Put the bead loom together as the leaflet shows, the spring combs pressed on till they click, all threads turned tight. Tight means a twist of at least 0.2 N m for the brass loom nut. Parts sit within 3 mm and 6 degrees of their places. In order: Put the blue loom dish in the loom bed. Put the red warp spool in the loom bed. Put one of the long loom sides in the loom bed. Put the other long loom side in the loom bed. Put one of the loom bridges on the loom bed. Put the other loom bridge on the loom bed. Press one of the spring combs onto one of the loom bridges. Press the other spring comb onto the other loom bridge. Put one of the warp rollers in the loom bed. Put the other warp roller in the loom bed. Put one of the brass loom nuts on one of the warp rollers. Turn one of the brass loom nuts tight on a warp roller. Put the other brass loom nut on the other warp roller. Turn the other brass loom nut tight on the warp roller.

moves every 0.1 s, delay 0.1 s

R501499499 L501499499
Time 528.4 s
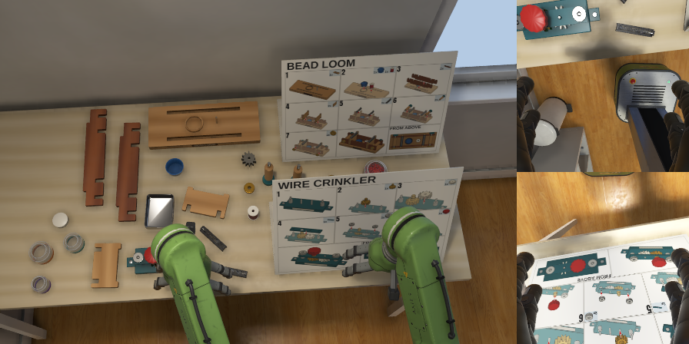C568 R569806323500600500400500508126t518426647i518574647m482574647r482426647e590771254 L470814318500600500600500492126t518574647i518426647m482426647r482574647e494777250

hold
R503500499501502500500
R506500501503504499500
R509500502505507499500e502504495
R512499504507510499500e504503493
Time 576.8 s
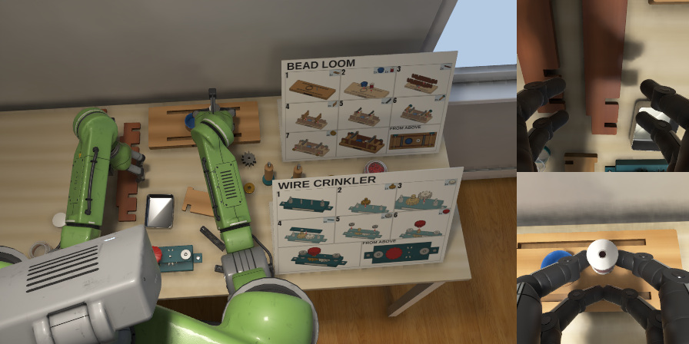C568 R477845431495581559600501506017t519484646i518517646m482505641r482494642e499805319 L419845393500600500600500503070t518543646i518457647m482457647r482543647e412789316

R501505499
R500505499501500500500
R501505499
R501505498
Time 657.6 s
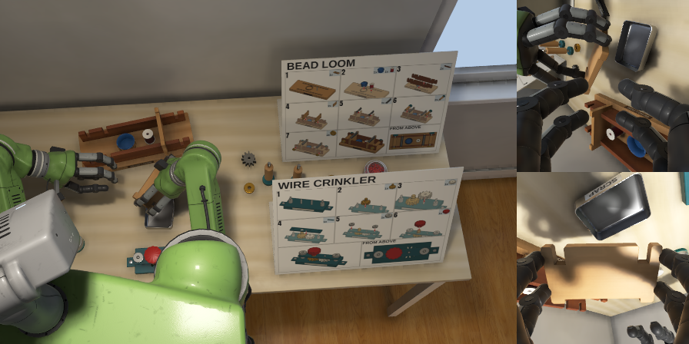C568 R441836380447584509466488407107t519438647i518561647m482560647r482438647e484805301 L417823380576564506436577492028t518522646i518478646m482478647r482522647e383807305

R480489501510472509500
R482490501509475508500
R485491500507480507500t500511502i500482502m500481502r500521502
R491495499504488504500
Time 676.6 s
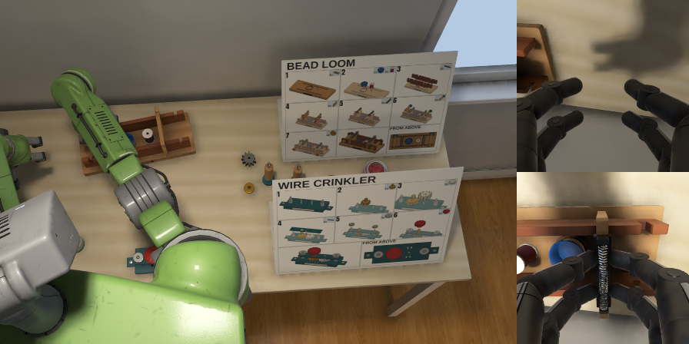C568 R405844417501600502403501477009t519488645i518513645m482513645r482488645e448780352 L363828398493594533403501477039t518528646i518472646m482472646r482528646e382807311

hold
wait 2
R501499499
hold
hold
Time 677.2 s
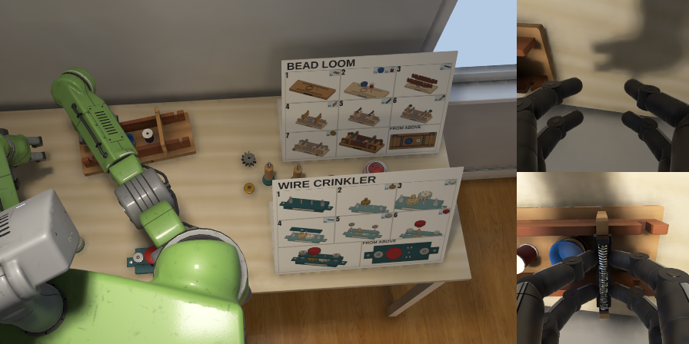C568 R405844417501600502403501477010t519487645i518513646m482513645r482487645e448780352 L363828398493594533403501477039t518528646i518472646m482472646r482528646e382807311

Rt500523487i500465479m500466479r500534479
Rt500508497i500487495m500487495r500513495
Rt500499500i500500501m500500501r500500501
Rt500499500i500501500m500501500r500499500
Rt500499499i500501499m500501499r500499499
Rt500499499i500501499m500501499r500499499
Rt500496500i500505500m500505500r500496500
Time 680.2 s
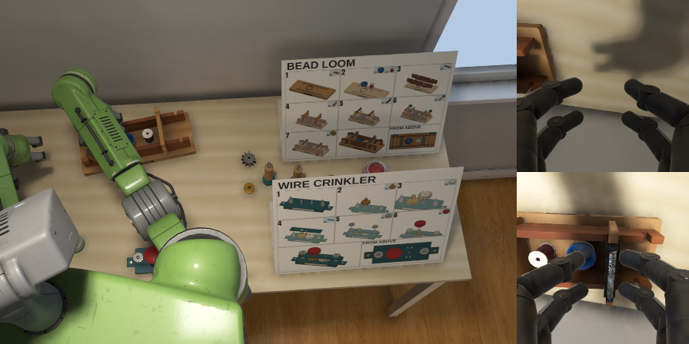C568 R412834409501600507406503466032t518476647i518524647m482524647r482476647e457786339 L363828398493594533403501477039t518528646i518472646m482472646r482528646e382807311

R541500458507481498500
R540500459506481498500
R540501458506481498500
R540501459506481498500
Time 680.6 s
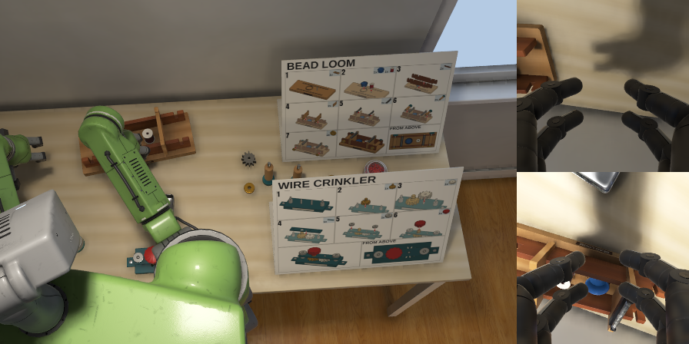C568 R428834393499598517418509443032t518476647i518524647m482524647r482476647e472797318 L363828398493594533403501477039t518528646i518472646m482472646r482528646e382807311

R541502459507481498500e535519448 Le500499501
R541501459507481498500
R541502458507480498500
R540501458506480498500
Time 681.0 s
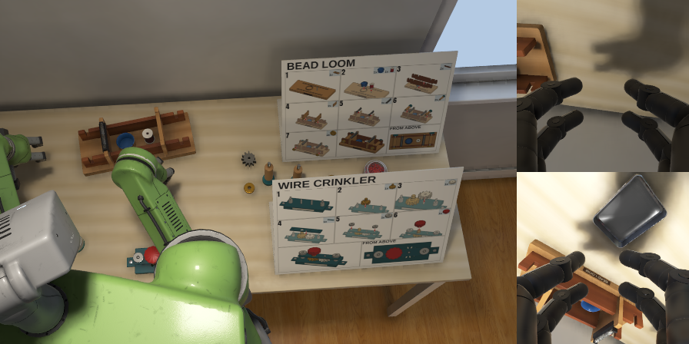C568 R444834377494596527437518425032t518476647i518524647m482524647r482476647e486803295 L363828398493594533403501477039t518528646i518472646m482472646r482528646e382807311

R539502460506481498500
R534501465506484499500
R526500473505488499500
R514500484
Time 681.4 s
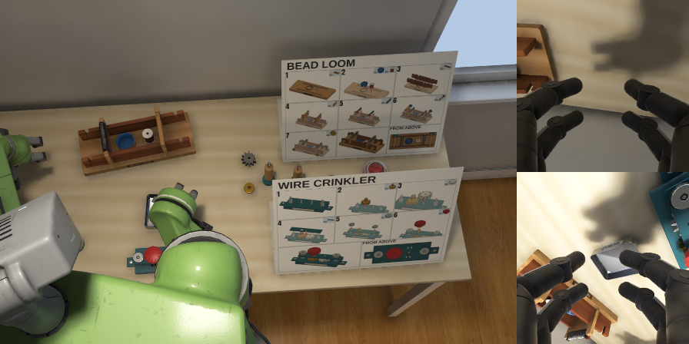C568 R459834362488593534457526413032t518476647i518524647m482524647r482476647e495802272 L363828398493594533403501477039t518528646i518472646m482472646r482528646e382807311

R505500494500498499500
Re500505501
hold
R500500499500500500500
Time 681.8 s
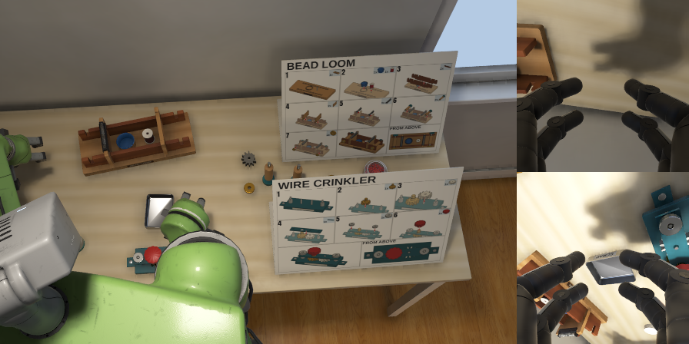C568 R461834359488593534461527412032t518476647i518524647m482524647r482476647e495802270 L363828398493594533403501477039t518528646i518472646m482472646r482528646e382807311

R500500499
hold
B499499501
B494493508
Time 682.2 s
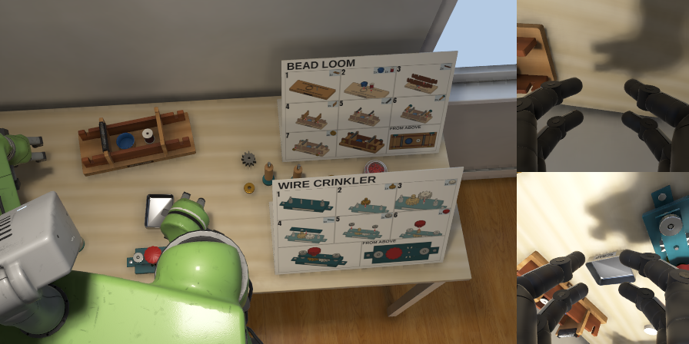C568 R461834359487593534461527412032t518476647i518524647m482524647r482476647e495802270 L363828398493594533403501477039t518528646i518472646m482472646r482528646e382807311

B485482520
B476469534
B469460543
B466457546
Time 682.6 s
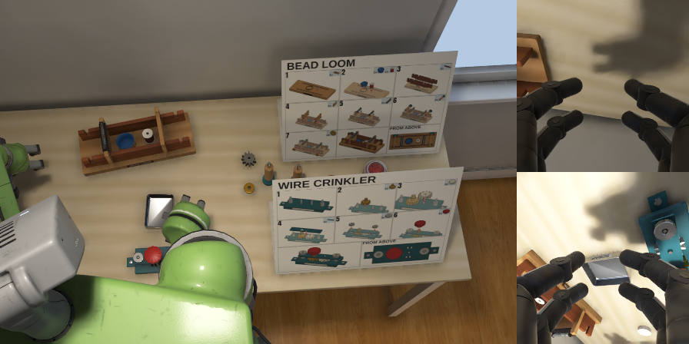C568 R463835355486593533467527410032t518476647i518524647m482524647r482476647e507802267 L363829387492594532405502470039t518528646i518472646m482472646r482528646e391807298

B467460544
B474468536
B484480523
hold
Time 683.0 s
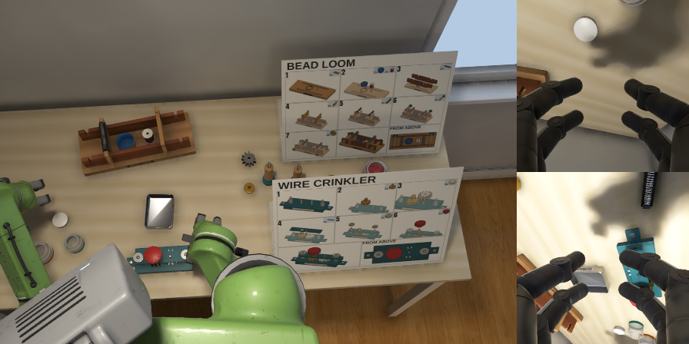C568 R473834345481593532477527407032t518476647i518524647m482524647r482476647e522802265 L370827365487594532409501459039t518528646i518472646m482472646r482528646e403807284

hold
hold
hold
hold
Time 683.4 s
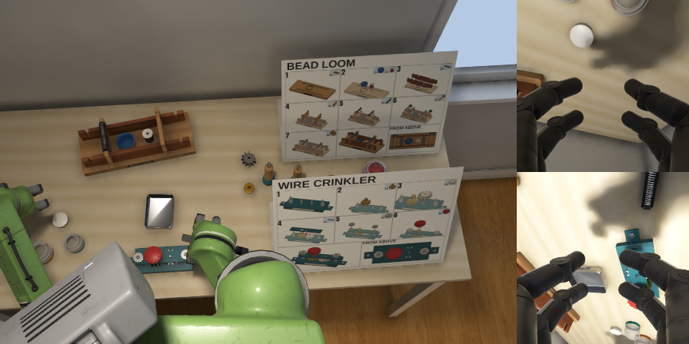C568 R471835347482593531478527406032t518476647i518524647m482524647r482476647e522802265 L367829366487594531409501459039t518528646i518472646m482472646r482528646e402807284

hold
hold
hold
hold
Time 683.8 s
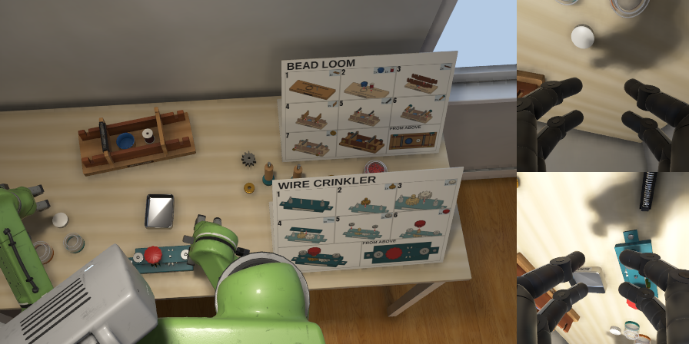C568 R472834346481593531478527406032t518476647i518524647m482524647r482476647e522802265 L369828365487594531409501459039t518528646i518472646m482472646r482528646e403807284

hold
R507501492495500497500
R516502484489501493500e493499505
R524503477483502490500
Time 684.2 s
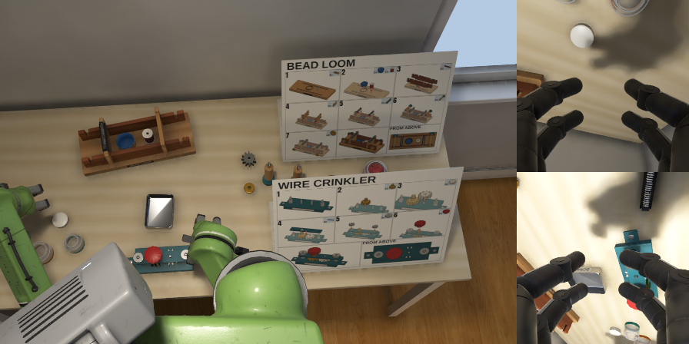C568 R473835344484595527479523405032t518476647i518524647m482524647r482476647e521801265 L368828366487594531409501459039t518528646i518472646m482472646r482528646e403807284

R527505476480502489500
R523511479483501490500
R516518485488501492500
R509521492493500496500
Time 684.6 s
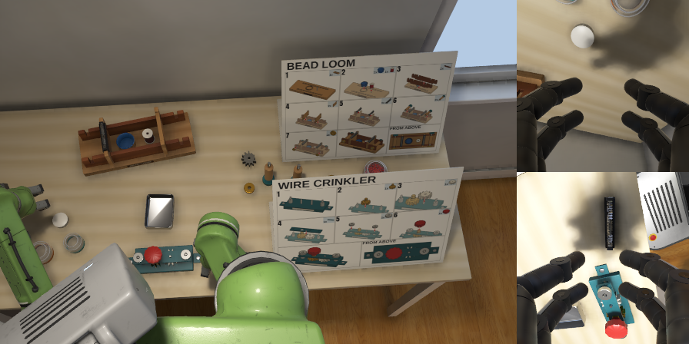C568 R483838335497600504478504402032t518476647i518524647m482524647r482476647e518798266 L368828365487594531409501459039t518528646i518472646m482472646r482528646e403807284

R504519497497500498500
R501512499
hold
R501500499
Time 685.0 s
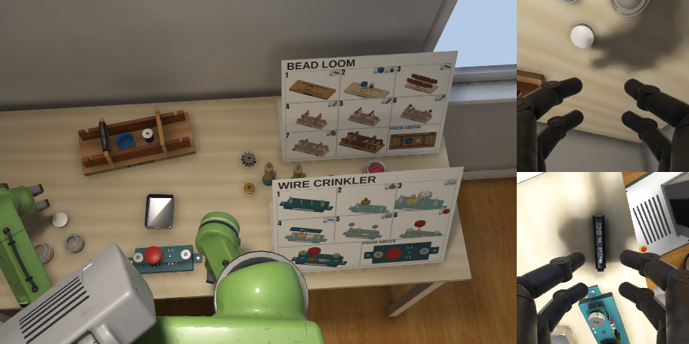C568 R485845334500600500478500402032t518476647i518524647m482524647r482476647e518799266 L368828365487594531409501459039t518528646i518472646m482472646r482528646e403807284

hold
R501501499
R501510500
R501520501
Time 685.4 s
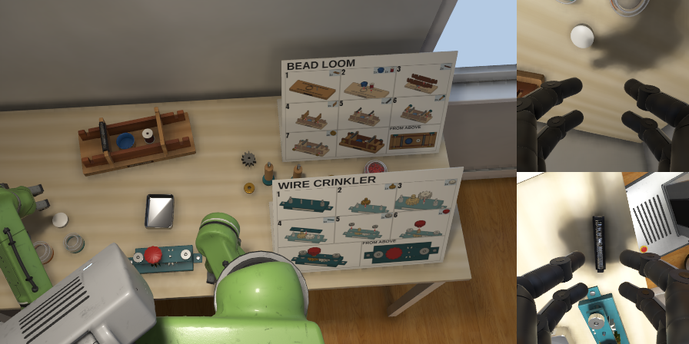C568 R485845333500600500478500402032t518476647i518524647m482524647r482476647e518800266 L368828365487594531409501459039t518528646i518472646m482472646r482528646e403807284

R502525501
R502525501
R501524501
R500522500
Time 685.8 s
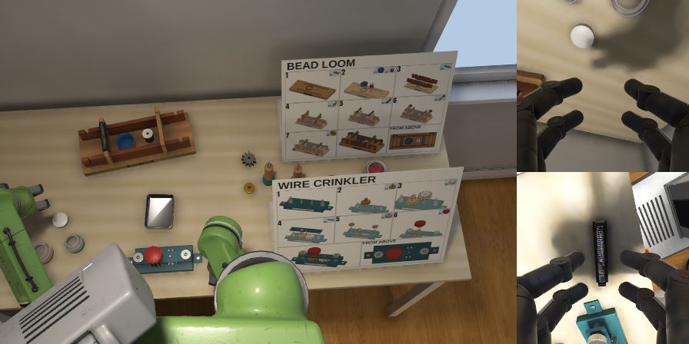C568 R486856334500600500478500402032t518476647i518524647m482524647r482476647e518803265 L368828365487594531409501459039t518528646i518472646m482472646r482528646e403807284

R500517499
R501512499
hold
hold
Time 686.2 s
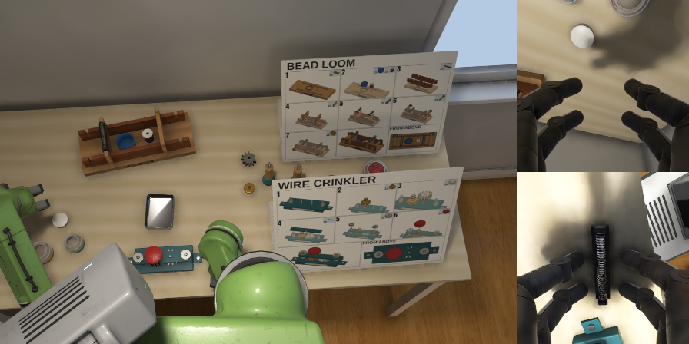C568 R485862334500600500478500402032t518476647i518524646m482524646r482477646e518805265 L368828365487594531409501459039t518528646i518472646m482472646r482528646e403807284

R500501499500499500500t500506500i500495500m500494500r500505500
Rt500511500i500489500m500489500r500511500
Rt500513496i500482494m500482494r500519494
Rt500525488i500464481m500465481r500536481
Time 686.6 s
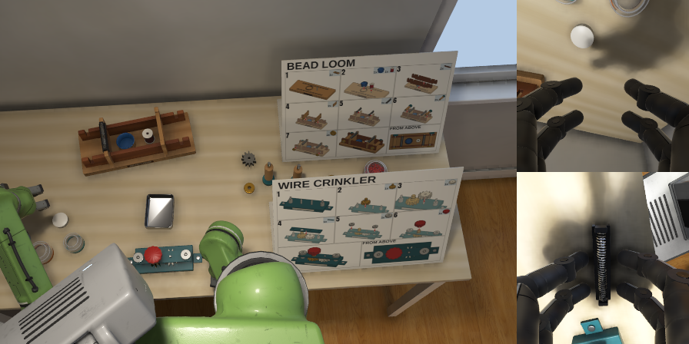C568 R485862334500600500479500402017t518484647i518517646m482517646r482483646e518805265 L368828365487594531409501459039t518528646i518472646m482472646r482528646e403807284

Rt500531481i500458471m500458471r500542471
Rm500459472r500542471
Rt501530482i500460473
hold
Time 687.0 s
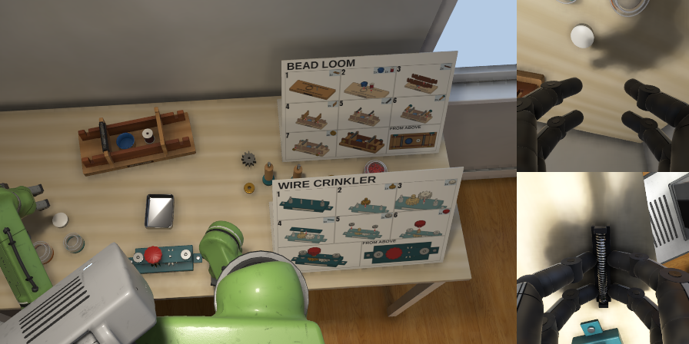C568 R485862334500600500479500402009t518487645i518512644m482513644r482488644e518805265 L368828365487594531409501459039t518528646i518472646m482472646r482528646e403807284

hold
R501488499t500530482r500542471
R500475501500501500500
R494468512500505500500
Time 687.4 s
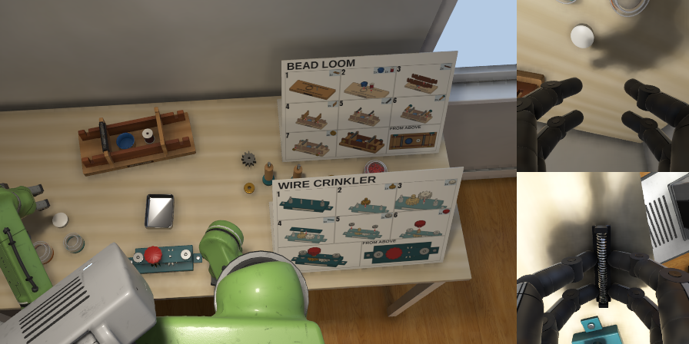C568 R485858334500600500478500402009t519488645i518513644m482513644r482488644e518803265 L368828365487594531409501459039t518528646i518472646m482472646r482528646e403807284

R487470524500509500500
R480476538500514500500
R476482548500517500500
R474486552500518500500
